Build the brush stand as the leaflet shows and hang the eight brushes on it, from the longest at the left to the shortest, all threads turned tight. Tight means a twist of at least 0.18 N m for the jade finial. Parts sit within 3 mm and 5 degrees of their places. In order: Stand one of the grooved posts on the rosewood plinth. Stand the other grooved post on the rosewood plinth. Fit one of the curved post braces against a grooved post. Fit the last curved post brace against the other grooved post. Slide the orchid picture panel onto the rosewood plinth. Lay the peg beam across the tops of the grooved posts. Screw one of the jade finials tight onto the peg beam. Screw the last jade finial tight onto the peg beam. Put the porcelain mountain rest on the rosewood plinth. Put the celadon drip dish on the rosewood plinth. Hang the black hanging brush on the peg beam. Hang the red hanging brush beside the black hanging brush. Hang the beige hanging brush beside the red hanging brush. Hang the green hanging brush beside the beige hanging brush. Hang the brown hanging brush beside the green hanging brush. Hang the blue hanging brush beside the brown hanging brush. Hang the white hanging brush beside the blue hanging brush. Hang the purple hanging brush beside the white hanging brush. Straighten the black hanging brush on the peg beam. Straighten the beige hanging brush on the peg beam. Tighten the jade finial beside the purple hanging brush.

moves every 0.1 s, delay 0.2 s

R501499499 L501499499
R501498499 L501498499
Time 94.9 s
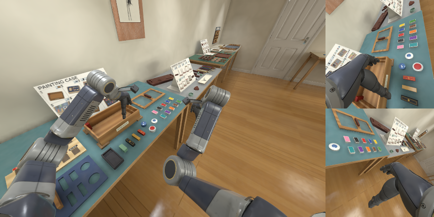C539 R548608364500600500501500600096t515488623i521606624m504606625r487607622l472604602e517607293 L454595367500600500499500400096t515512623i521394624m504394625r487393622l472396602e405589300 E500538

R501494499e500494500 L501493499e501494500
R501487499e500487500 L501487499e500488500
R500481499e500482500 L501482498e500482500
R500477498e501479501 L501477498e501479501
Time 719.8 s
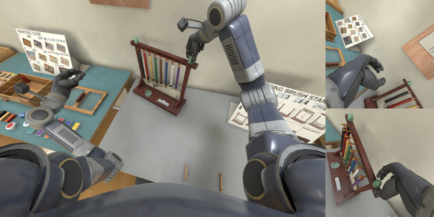C558 R536580369500600500490500599034t515522625i524571625m507572625r490540567l479539560e587581309 L407588354566503575575498434021t515471624i524435625m506435625r490459566l479461560e444634262 E500557

Ri500495500
Rt500506500i500495500m500494500
Rt500499500i500495500m500494500
Ri500495500m500494500
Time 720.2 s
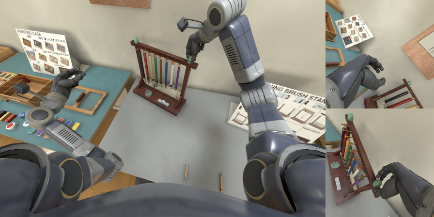C558 R536580369500600500490500599024t515528624i524567625m507567626r490540567l479539560e586581309 L407588354566503575575498434021t515471624i524435625m506435625r490459566l479461560e444634262 E500557

Ri500495500m500499500
Ri500495500
Rt500502500i500499500m500498499
Rt500507499i499498499m499495499r500500499l500500499
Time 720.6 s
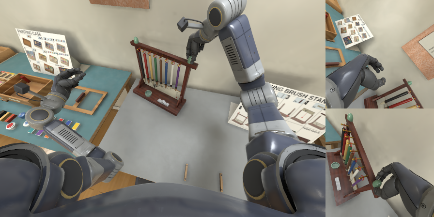C558 R536580369500600500490500599022t515525624i524562626m507563626r490540567l479539560e587581309 L407588354566503575575497434021t515471624i524435625m506435625r490459566l479461560e444634261 E500557

R501499499r500500498l500500498
Rt500501500i500499500m500500499r500500499l500500499
Rt500498500i501500500m501503500r500500501l500500501
Rt500496500i500502500m501504500
Rt500495500i500503500m500505501
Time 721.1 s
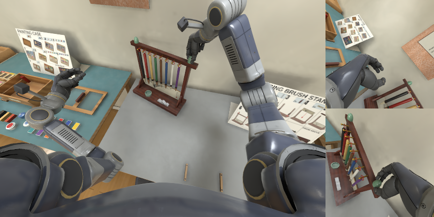C558 R536580369500600500490500599021t515526625i524562626m506562626r490540565l478539558e587581309 L407588354566503575575498434021t515471624i524435625m506435625r490459566l479461560e444634261 E500557

Rt500495500i500504500m500505500
Rt500498500i500508500m500506500
Rt500501500
hold
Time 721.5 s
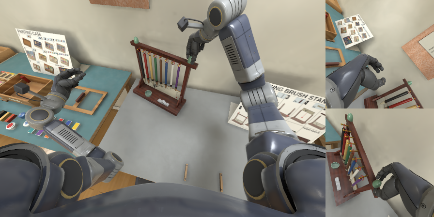C558 R536580369500600500490500599030t515521625i524565626m507568626r490540566l478539560e587581309 L407588354566503575575498434021t515471624i524435625m506435625r490459566l479461560e444634262 E500557

Ri500501500
hold
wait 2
R500495499
R501489499
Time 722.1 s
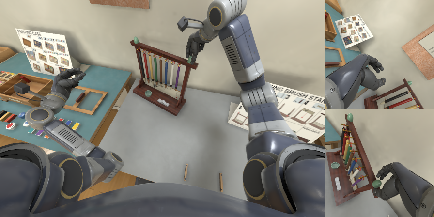C558 R536580369500600500490500599035t515522625i524572626m507572626r490540566l478539560e586581309 L407588354566503575575498434021t515471624i524435625m506435625r490459566l479461560e444634262 E500557

R502482499
R505478499
R514479498
R524481498e513488496
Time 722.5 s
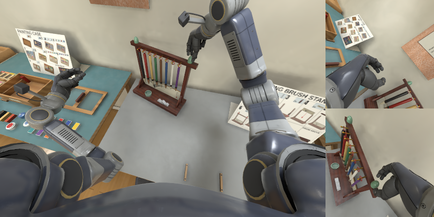C558 R537576370500600500490500599035t515522625i524572626m507572626r490540566l478539560e586578310 L407588354566503575575498434021t515471624i524435625m506435625r490459566l479461560e444634261 E500557

R535488499e519495491
R543494499e522502487
R548497499e523504485
R549498499e522504484
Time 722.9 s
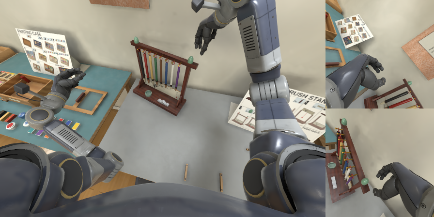C558 R546568369500600500490500599035t515522625i524572626m507572626r490540566l478539560e591573308 L407588354566503575575498434021t515471624i524435625m506435625r490459566l479461560e444634261 E500557

R545500498e519504485
R539500498e516502487
R529500499
R520499499
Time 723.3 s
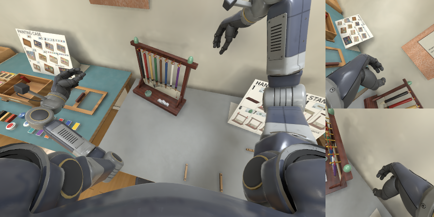C558 R569568369500600500490500599035t515522625i524572626m507572626r490540566l478539560e602575300 L407588354566503575575498434021t515471624i524435625m506435625r490459566l479461560e444634262 E500557

R509499499
R502499499
hold
hold
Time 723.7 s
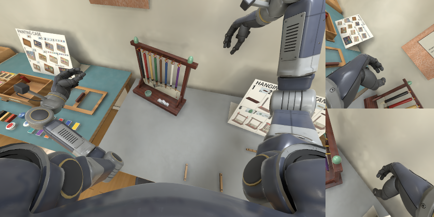C558 R576568369500600500490500599035t515522625i524572626m507572626r490540566l478539560e603575298 L407588354566503575575498434021t515471624i524435625m506435625r490459566l479461560e444634262 E500557

hold
hold
R499499498
hold
R499500499
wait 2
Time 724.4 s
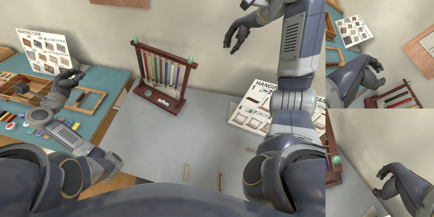C558 R576568369500600500490500599035t515522625i524572626m507572626r490540566l478539560e603575298 L407588354566503575575498434021t515471624i524435625m506435625r490459566l479461560e444634262 E500557

B500499500
B498491501
B494477501
B490463502
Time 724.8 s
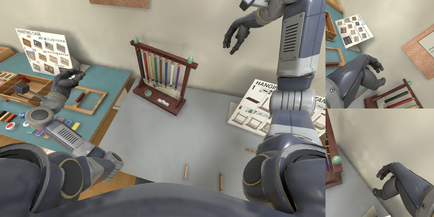C558 R576568369500600500490500599035t515522625i524572626m507572626r490540566l478539560e605575298 L408588354566503575575497434021t515471624i524435625m506435625r490459566l479461560e445634261 E500557

B488453503
B487448503
B487450502
B489459502
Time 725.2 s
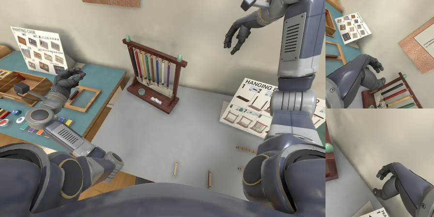C558 R577568368500600500490500600035t515522625i524572626m507572626r490540566l478539560e601575299 L408587354566503575575498434021t515471624i524435625m506435625r490459566l479461560e442634262 E500557

B493472502
B497488501
hold
hold
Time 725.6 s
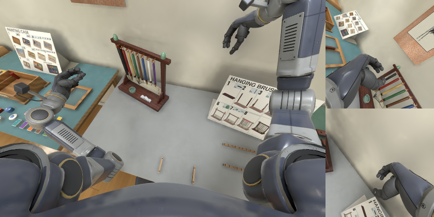C558 R575568369499600500490499599035t515522625i524572626m507572626r490540566l478539560e601575299 L406587354566503575575498434021t515471624i524435625m506435625r490459566l479461560e441634262 E500557

hold
hold
hold
hold
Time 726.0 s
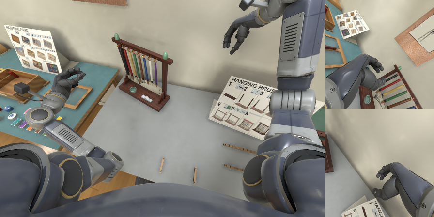C558 R576568369500600500490500599035t515522625i524572626m507572626r490540566l478539560e604575298 L407588354566503575575497434021t515471624i524435625m506435625r490459566l479461560e445634261 E500557

hold
hold
E493500
E470500
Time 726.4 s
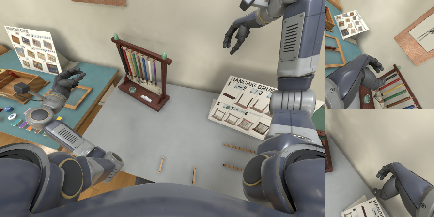C558 R576568369500600500490500599035t515522625i524572626m507572626r490540566l478539560e603575298 L407588354566503575575498434021t515471624i524435625m506435625r490459566l479461560e444634262 E500557

E438500
E411500
E400500
E411500
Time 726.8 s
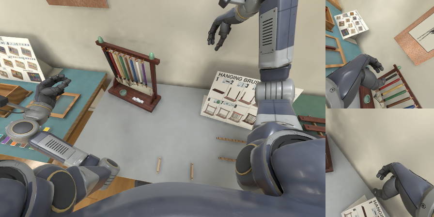C558 R546568381500600500469500595035t515522625i524572626m507572626r490540566l478539560e587575319 L384588332548503587587498452021t515471624i524435625m506435625r490459566l479461560e439634249 E488557

E441500
hold
hold
hold
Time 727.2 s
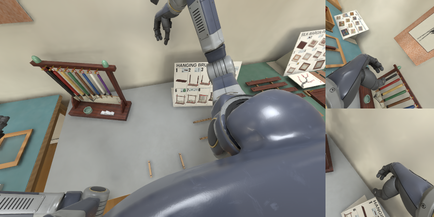C558 R500568388500600500443500582035t515522625i524572626m507572626r490540566l478539560e559575340 L360588293521503598598498479021t515471624i524435625m506435625r490459566l479461560e438634230 E471557

hold
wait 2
R512504502498503499500
R524509507495505498500
R534513510493507498500
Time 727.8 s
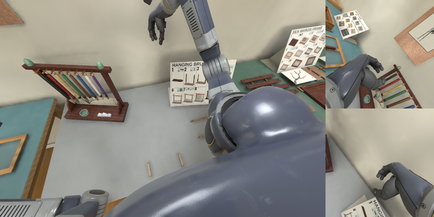C558 R497568388500600500441500581035t515522625i524572626m507572626r490540566l478539560e556575342 L359588290518503598598498482021t515471624i524435625m506435625r490459566l479461560e438634229 E470557

R540516512492509497500
R543518513492510496500
R544518514491510496500
R545518514491511497500e516498495
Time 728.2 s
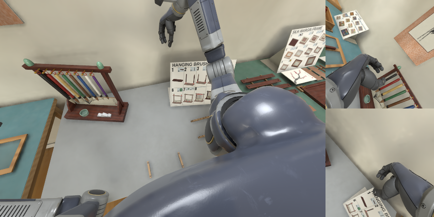C558 R510573392503599490450510586035t515522625i524572626m507572626r490540566l478539560e561576340 L359588290518503598598498482021t515471624i524435625m506435625r490459566l479461560e438634229 E470557

R545518514491511497500e516496495
R545518513491510496500
R545518513491510496500
R545518514492511496500
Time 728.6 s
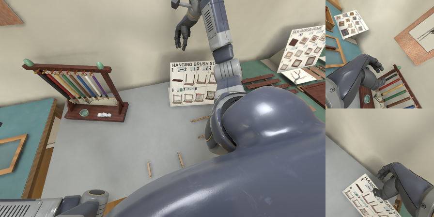C558 R533583398504596474467526591035t515522625i524572626m507572626r490540566l478539560e569575337 L359588290518503598598498482021t515471624i524435625m506435625r490459566l479461560e437634229 E470557

R544518514492510496500
R543518513492510496500
R541516512492509496500
R535514509493508497500
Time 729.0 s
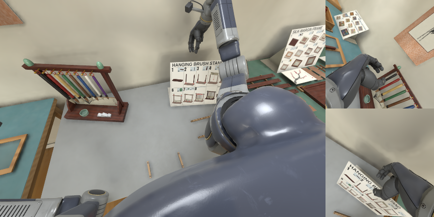C558 R552591404504591460483541590035t515522625i524572626m507572626r490540566l478539560e571571337 L359587290518503598598498482021t515471624i524435625m506435625r490459566l479461560e437634229 E470557

R527510507496506497500
R514505504498503498500
R504501500
hold
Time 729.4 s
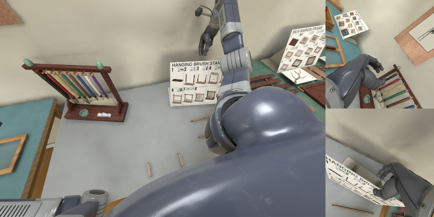C558 R566596408503587451494549587035t515522625i524572626m507572626r490540566l478539560e570566338 L359587290518503598598498482021t515471624i524435625m506435625r490459566l479461560e437634229 E470557

hold
R499505496t500505500i500495500m499495500
R499511493t500506500i500494500m499494500
R499513490500501500500t500506500i500494500m500494500
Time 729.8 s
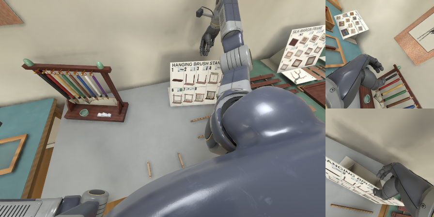C558 R567597408503587450495550587035t515522625i524572626m507572626r490540566l478539560e570565339 L359587290518503598598498482021t515471624i524435625m506435625r490459566l479461560e437634229 E470557

R499514489t500505500i500495500m500495500
R499513490t500503499i499497499m500498499r500500499e508515493
R499511492t500509498i499495499m500495498r500500498l501500498e508510493
R500510493t500502499i500498499m500498499r500500499l501500500e505510495
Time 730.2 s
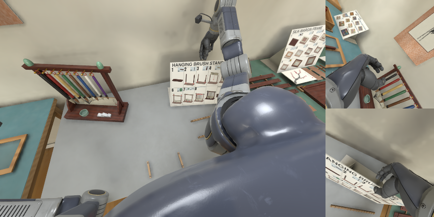C558 R567603405503587450496550587021t515529625i524565626m506565626r490540566l478539560e573573336 L359587290518503598598498482021t515471624i524435625m506435625r490459566l479461560e437634229 E470557

R500510493t500507498i500496499m500496499r500500499l501500499
R500508493t501511496i499494498m500494498r500500497l500500497
R500506494t501512496i499494498m500494498l501500497
Rt499493503i501504502m500504502r500500502l500500502
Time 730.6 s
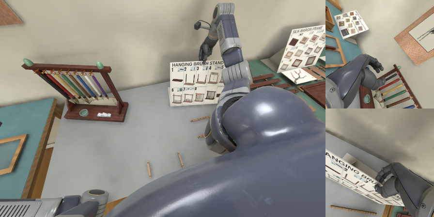C558 R566608402503587450496550587011t515535623i523560624m506561624r490540565l479539559e576578334 L359587290518503598598498482021t515471624i524435625m506435625r490459566l479461560e437634229 E470557

Rt499489503m500501502
Rm500499502
Rt500496501m500496501
Rm500495500
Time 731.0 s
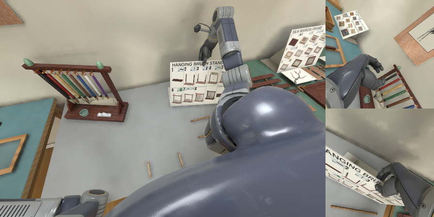C558 R566610401503587450495550587011t515534624i524561625m506559625r490540565l479539559e577580333 L359587290518503598598498482021t515471624i524435625m506435625r490459566l479461560e437634229 E470557

Rm500495500
Rt501505499i499497499m500498499
Rt501512497i499493498m500496497r500500498l500500498
Rt502517495i499491497m499494496r500500497
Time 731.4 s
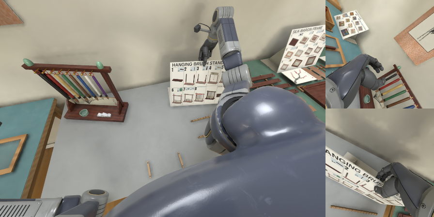C558 R566610401503587450495550587013t515530625i524562626m506554626r490540566l479539560e576580333 L359587290518503598598498482021t515471624i524435625m506435625r490459566l479461560e437634229 E470557

Rt501515495i499493498m499493497r500500497l501500497
Rt501511496i499496499m499493497r500500497
Rm500492496r500500497l501501497
Rt501511496i500496499m500491496r500500497
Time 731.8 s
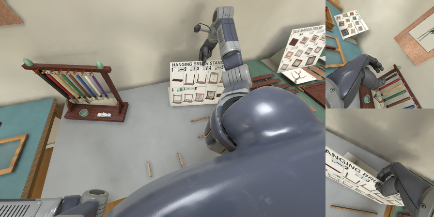C558 R566610401503587450495550587000t516539623i523554623m506553625r490540563l479539557e577580332 L359587290518503598598498482021t515471624i524435625m506435625r490459566l479461560e437634229 E470557

Rr500500497l500500498
Rr500501497l500500498
hold
R500499498501501499500
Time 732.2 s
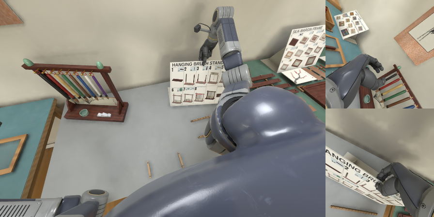C558 R566610401503587450495550587000t516539623i523553624m507552625r490540559l479540554e576580332 L359587290518503598598498482021t515471624i524435625m506435625r490459566l479461560e437634229 E470557

R500498496502501500500t501512496i499496499m499491496r499501498l500501498
R500496493502500500500
R500495490503500500500
R500495489504500500500m498491495r500502499l500501499
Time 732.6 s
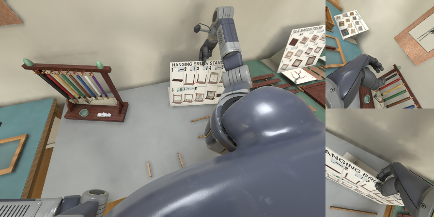C558 R567609400502588452496548588000t516539623i523553624m507552625r490542557l479541552e578581331 L359587290518503598598498482021t515471624i524435625m506435625r490459566l479461560e437634229 E470557

R501494488504500500500
R501494488504500500500
R501494489504500501500
R500493489504500501500
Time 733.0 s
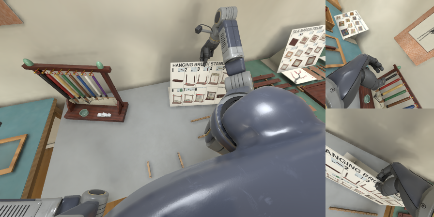C558 R567608397503590456496544590000t515539623i523553624m505552625r490543556l478542551e580585328 L359587290518503598598498482021t515471624i524435625m506435625r490459566l479461560e437634229 E470557

R500493488504500500500
R500494487505500500500
R501494487505500500500
R501494486504500500500
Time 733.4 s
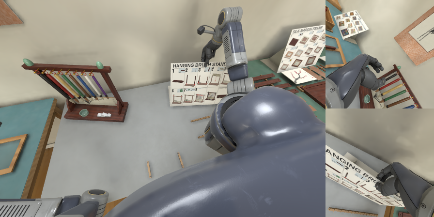C558 R567606392502593462496538593000t515539623i523553624m505552625r490543556l478542550e583589324 L359587290518503598598498482021t515471624i524435625m506435625r490459566l479461560e437634229 E470557

R500493486504500500500
R500493487505500501500
R500491489504500501500e507501492
R500488491503500500500i499495498m500490495e510494494
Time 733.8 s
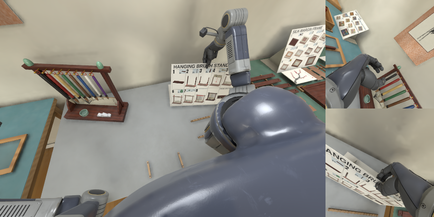C558 R567604387502595469496531595000t515539623i523553624m505552625r490543556l478542550e586593320 L359587290518503598598498482021t515471624i524435625m506435625r490459566l479461560e437634229 E470557

R500483495e510487499
R500481497e510481502
R500477498e511477502
R500476499e511474502
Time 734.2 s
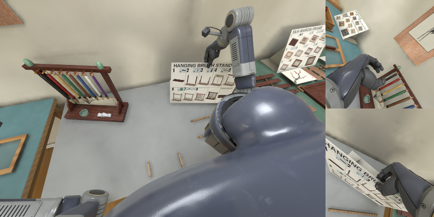C558 R567598384502597474495526597000t516538623i523553624m505551625r490543556l478542550e591590317 L359587290518503598598498482021t515471624i524435625m506435625r490459566l479461560e437634229 E470557

R499478499t500514495m501493496e510475501
R499482498e508480500
R500489498e505487500
hold
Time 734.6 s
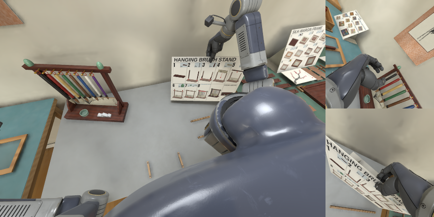C558 R567590384502597474495526596000t516539623i523553624m506551625r490543556l478542550e595580317 L359588290518503598598498482021t515471624i524435625m506435625r490459566l479461560e437634229 E470557

hold
hold
R489498491500499500500e504496497 L490499492
R477498482500498500500e509490493 L480500486
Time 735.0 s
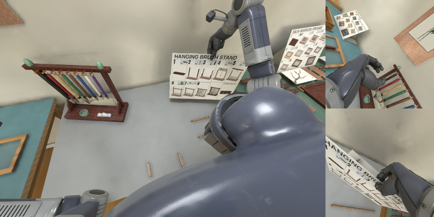C558 R567588384502597474495526596000t516539623i523553624m507551625r490543556l478542550e596578317 L359587290518503598598498482021t515471624i524435625m506435625r490459566l479461560e437634229 E470557

R467497476500496500500e511483492 L472500482
R461497472500495500500e511479492 L469500480
R458498469500495500500e509474494 L471500482
R457499468500495501500e505475498 L477500485
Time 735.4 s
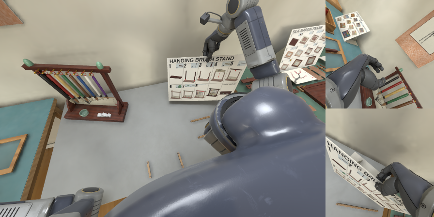C558 R558588378503597474492526596000t516539623i523553624m507551625r490543556l478542550e599574315 L351587286518503598598498482021t515471624i524435625m506435625r490459566l479461560e431632231 E470557

R457499468500496501500e500475503 L487500491
R456499468500496500500e495479509 L496499496
R456498468500495500500e488487516
R456498468499496501500e485485518
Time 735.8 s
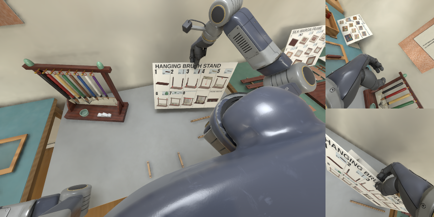C558 R540588365505597475485526596000t516539623i523553624m507551625r490543556l478542550e602564313 L342587280519503598598498481021t515471624i524435625m506435625r490459566l479461560e423629234 E470557

R456498469499497501500e483476518
R456499469500497500500e477479522
R457499468500497500500e471484525
R457499468500497501500e465488526
